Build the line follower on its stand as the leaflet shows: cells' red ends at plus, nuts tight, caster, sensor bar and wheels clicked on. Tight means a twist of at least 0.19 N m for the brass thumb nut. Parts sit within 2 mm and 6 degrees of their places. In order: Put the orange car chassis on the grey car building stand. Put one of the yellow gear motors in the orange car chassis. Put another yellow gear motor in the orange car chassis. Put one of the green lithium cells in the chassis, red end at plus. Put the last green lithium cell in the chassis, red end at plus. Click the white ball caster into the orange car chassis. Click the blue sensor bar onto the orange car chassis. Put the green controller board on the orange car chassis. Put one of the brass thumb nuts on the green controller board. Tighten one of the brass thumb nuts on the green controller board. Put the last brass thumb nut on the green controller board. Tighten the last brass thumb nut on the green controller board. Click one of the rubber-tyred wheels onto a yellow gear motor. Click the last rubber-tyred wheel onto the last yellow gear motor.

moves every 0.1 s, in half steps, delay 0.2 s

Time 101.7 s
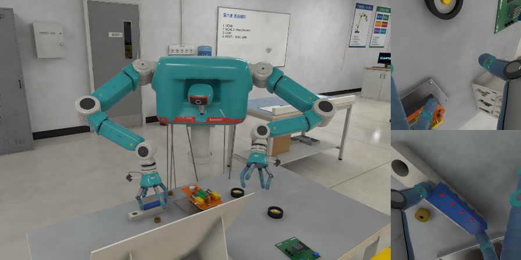C517 R463650499512597481584500555079t500454623i593500612m500546623r405500609e396567535 L560630502486582444585481451077t500545624i596500609m500455623r404500609e636568549

Rt500538486i497500502m500449476r505500504
Rt500536488i498500501m500451479r505500504
Rt500534489m500453480r506500504
Rt500533490i497500502m500454482r506500504
R500488502t500532490i495500503m500455482r505500503
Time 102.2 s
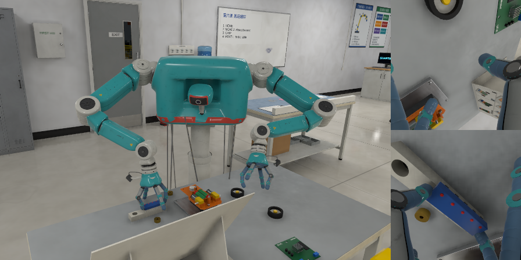C517 R462650499512597481584500555077t500455623i585500617m500545623r413500616e396567535 L560630502486582444585481451077t500545624i596500609m500455623r404500609e636568549

R500476502m500455483r505500503
R506458507496500499500t500531491i497500501m500456483
R515442515491500498500i498500501r503500502
R537436531482500493500i498500501r502500501
R559440549476502491500i496500502
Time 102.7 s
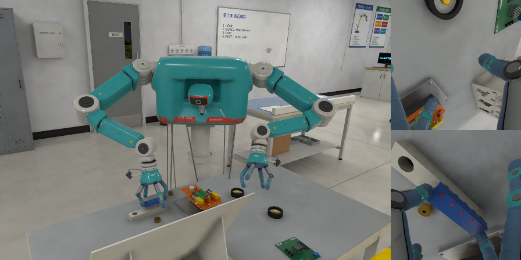C517 R464642501513597478584501555077t500455623i580500620m500545623r419500620e394564535 L560630502486582444585481451077t500545624i596500609m500455623r404500609e636568549

R579454567480502492500
R593470575490500492500
R595488572506498499500r501500500
R587502568518498507500
R568514553523500512500
